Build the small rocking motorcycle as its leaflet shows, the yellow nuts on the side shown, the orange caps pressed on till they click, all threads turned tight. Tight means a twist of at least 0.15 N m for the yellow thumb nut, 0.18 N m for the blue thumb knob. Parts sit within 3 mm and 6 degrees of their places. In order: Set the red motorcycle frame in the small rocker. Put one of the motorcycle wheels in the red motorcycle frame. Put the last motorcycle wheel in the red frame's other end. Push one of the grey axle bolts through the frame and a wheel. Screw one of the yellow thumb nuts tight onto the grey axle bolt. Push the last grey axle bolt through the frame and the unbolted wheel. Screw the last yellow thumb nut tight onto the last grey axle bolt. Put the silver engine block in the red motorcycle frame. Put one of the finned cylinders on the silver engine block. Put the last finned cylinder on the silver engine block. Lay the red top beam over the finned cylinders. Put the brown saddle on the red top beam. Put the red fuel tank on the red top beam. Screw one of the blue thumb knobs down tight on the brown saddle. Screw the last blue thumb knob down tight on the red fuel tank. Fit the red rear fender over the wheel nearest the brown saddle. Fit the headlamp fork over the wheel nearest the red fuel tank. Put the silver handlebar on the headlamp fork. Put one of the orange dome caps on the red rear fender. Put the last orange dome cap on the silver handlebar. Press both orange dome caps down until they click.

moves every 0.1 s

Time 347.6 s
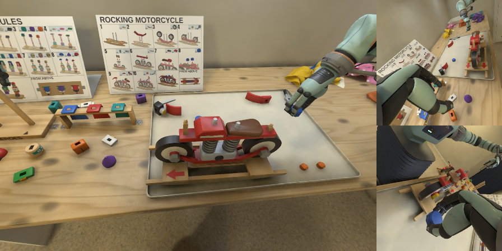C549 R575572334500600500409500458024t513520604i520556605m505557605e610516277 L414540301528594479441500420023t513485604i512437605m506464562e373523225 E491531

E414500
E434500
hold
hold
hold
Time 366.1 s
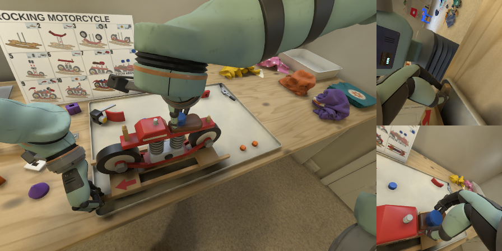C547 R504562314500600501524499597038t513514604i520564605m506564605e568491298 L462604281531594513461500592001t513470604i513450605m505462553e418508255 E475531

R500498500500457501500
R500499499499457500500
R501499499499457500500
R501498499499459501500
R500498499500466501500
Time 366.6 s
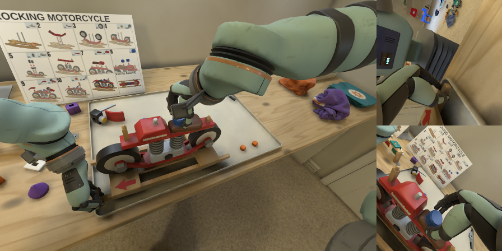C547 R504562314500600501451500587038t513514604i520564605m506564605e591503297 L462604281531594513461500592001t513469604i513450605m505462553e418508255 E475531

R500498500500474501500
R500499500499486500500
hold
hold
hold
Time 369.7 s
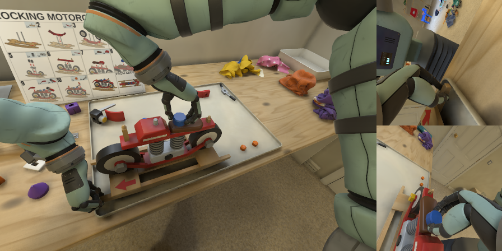C547 R504562314500600500598500482024t512521604i520557606m505557605e548496302 L462604281531594513461500592000t513469604i513451605m505462553e418508255 E475531

R500499499500543500500
R500499499500543500500
R500499498500543500500
R500499499500543500500
R500499499500544500500
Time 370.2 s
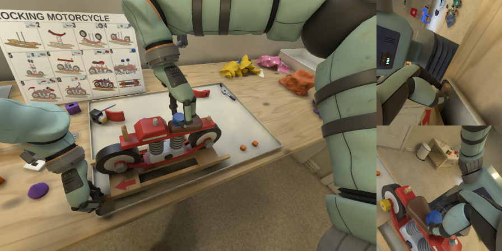C547 R504562314501600500560499420024t513521604i520557606m505557605e555507310 L462604281531594513461500592000t513469604i513451605m505462553e418508255 E475531

R500499498500544500500
R500499498500543500500
R500499498500543500500
R500499499500544500500e532507497
R500499499500544500500
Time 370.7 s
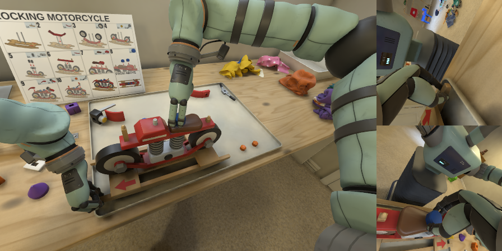C547 R504562314501600500472500404024t513521604i520557606m505557605e572514311 L461604281531594513461500592000t513469604i513451605m505462553e418508255 E475531

R500499498500544500500
R500499498500544501500
R500499499500544501500
R500499499500544500500
R500499499500544500500
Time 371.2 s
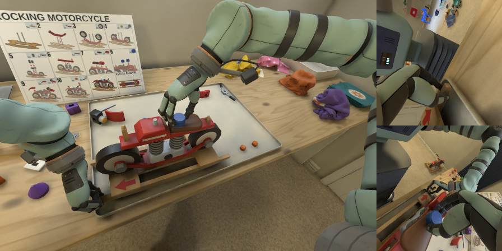C547 R504562314500600499410500457024t512521604i520557606m505557605e591515304 L461604281531594513461500592000t513470604i513451605m505462553e418508255 E475531

R500499499500543500500
R500499499500541501500t501516495i499491497m501494498e514492486
R500498499500530501500
R500498498500518500500
R498499498500512500500e497492497
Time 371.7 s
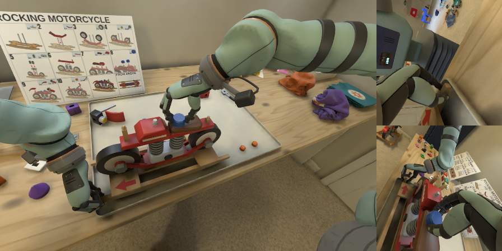C547 R504563314499600499401499513024t511520604i520556605m506557605e599513298 L461604281531594513461500592000t513469604i513451605m505462553e418508255 E475531

R498499498500510500500e492475490
R500498499500507500500e492474489
hold
R500498499500501499500t504517496i499493498
hold
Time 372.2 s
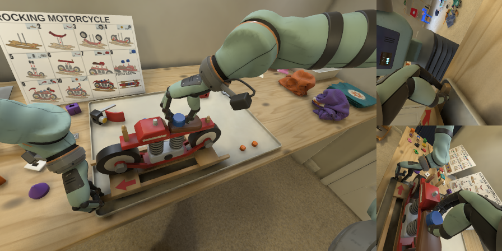C547 R504563314499600499402500521024t511520604i520556605m506557605e597505294 L461604281531594513461500592000t513469604i513451605m505462553e418508255 E475531

Rt504514497i499494498m499494498
R500498499t501506499i499497499m500498499
R501498499t499500500i499500500m500501500
Rt499499500i500501500
R500498499501500500500t499498500i500501500m500501500
R500498499501492500500t499497500i500502500m500502500
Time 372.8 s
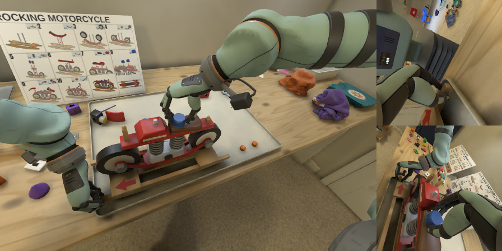C547 R504563315499600499402500521027t511518604i520558605m506559605e597505294 L461604281531594513461500592000t513469604i513451605m505462553e418508255 E475531

R500498499500481500500t500495500i500504500m500505500e496511510
R500498499500470500500t501496500i500506500m500506500
R500498499500462500500i500504500m500504500
R500498499500457500500t502499500
R500498499500456500500
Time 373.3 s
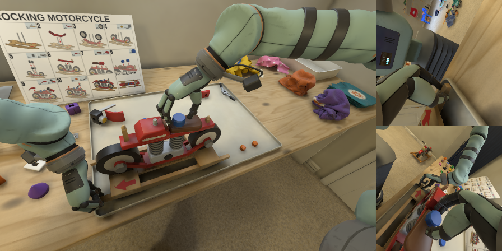C547 R504562315500600500404500471037t511514604i520564605m506565605e593510300 L461604281531594513461500592000t513469604i513451605m505462553e418508255 E475531

R499498499500456500500
R499498498500456500500
R499499498500456500500e462498515
R500499499500456499500i500501500
R500499499501456499500
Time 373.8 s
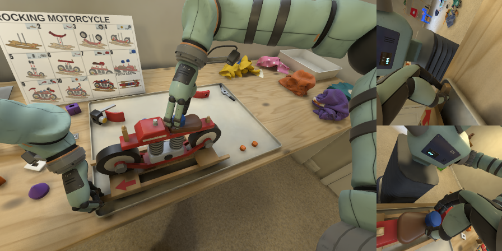C547 R504562314500600499459499409038t513514604i520564605m506565605e575510309 L461604281531594513461500592000t513469604i513450605m505462553e418508255 E475531

R500499499501456499500
R500499499501456499500
R500499499501456499500e462489498
R500499498501456499500
R500499499502457499500
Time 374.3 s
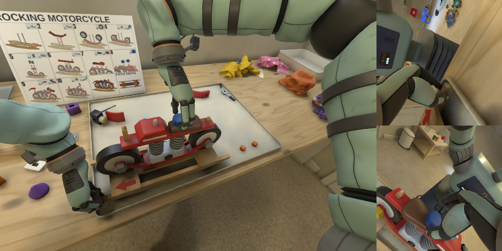C547 R504562314500600499548499412038t513514604i520565605m506565605e557506309 L462604281531594513461500592000t513469604i513451605m505462553e418508255 E475531

R501499499502457499500
R501498499501456499500
R501498499501456499500
R501498499501456500500
R500498499501456500500
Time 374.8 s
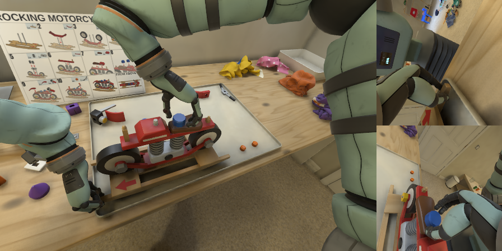C547 R504562314501600500595499469038t513514604i520565605m506565605e548497303 L462604281531594513461500592000t513469604i513451605m505462553e418508255 E475531

R500498500501456500500
R501498499501457500500
R501499499500457500500
R501499499500457500500
R501498499500457500500
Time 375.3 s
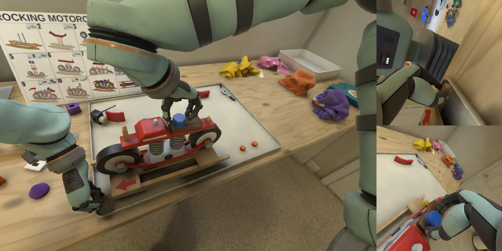C547 R504562315500600501582499558038t513514604i520565605m506565605e553490298 L462604281531594513461500592000t513469604i513451605m505462553e418508255 E475531

R500498499500457500500
R500498499500457500500
R500498499500457501500
R501498499500457501500e542517506
R501499499500457500500
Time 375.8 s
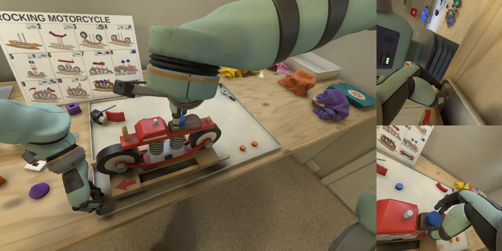C547 R504562315500600501511499599038t513514604i520565605m506565605e572493298 L461604281531594513461500592000t513469604i513451605m505462553e418508255 E475531

R501499499500457500500
R500499499499457501500
R500499499499458501500
R501499500500464501500
R501499500500473501500
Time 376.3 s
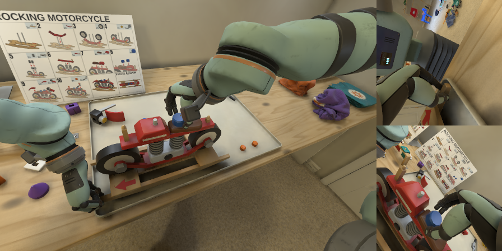C547 R504562314500600501441499581038t513514604i520565605m506565605e593505297 L461604281531594513461500592000t513469604i513451605m505462553e418508255 E475531

R500499500499484500500
hold
hold
hold
R500499498t500504500i500496500m500496500
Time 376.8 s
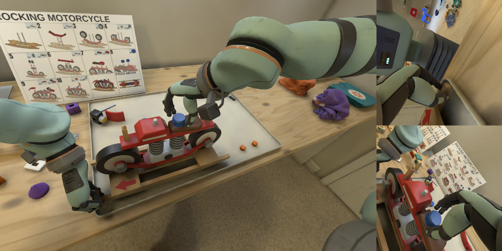C547 R504562315499600500426499567038t513514604i520565605m506565605e596507297 L461604281531594513461500592000t513469604i513451605m505462553e418508255 E475531

Rt500505500i500495500m500495500
Rm500495500
R500499499499500500500t500504500i500495500m500495500
Rt500504500i500495500m500495500
Ri500495500m499500500
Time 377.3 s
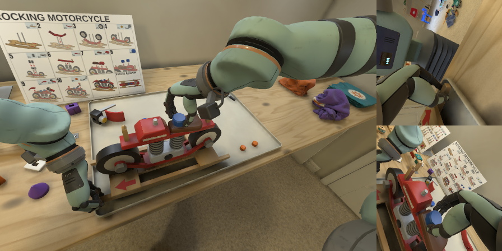C547 R504563314499600499426500567027t513519604i521559606m506559606e596507297 L461604281531594513461500592000t513469604i513451605m505462553e418508255 E475531

Ri499499499m500498499
R500499498500502500500t501509498i499496499m500495498
R500499498500510500500t501513496i499494498m500493497
R500498498501521500500t501510497i499495499m500494498 Lt503484494
R500498498501532500500t501510497i499494498m500494498e475482504
